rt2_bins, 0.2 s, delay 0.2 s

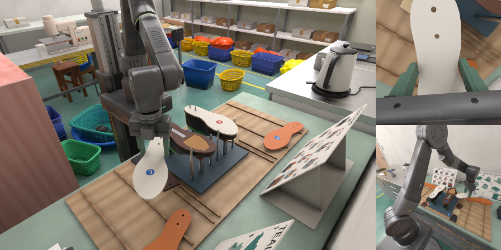R 536 -272 189, 0 0 -100, 79 62 0, 62. Base. Camera 997 -575 650, -59 58 -56, 71 70 -3

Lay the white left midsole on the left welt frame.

0 112 163 129 129 128 182 120 128 128 128
